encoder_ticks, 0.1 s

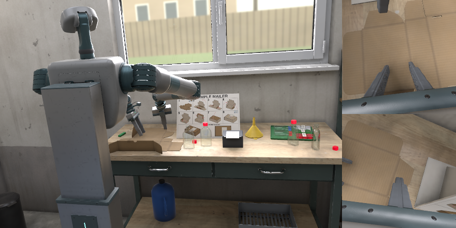R joints 70 24 -88 77 57 -70 47, 759 -141 61, 32 -1 -95, 18 -98 8, 0. L joints 67 14 -84 53 90 -64 -55, 737 25 28, 0 -38 -93, -100 -2 1, 56. Torso joints 879. Base. Camera -1142 -631 690, 94 22 -26, 20 -98 -8
2847,2323,1042,2923,2694,1255,2585,0,2815,2206,1094,2655,3077,1322,1425,56,879,0,0,2048

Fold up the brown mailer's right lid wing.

2839,2324,1063,2917,2691,1217,2690,0,2801,2199,1093,2638,3070,1334,1404,58,880,0,0,2048
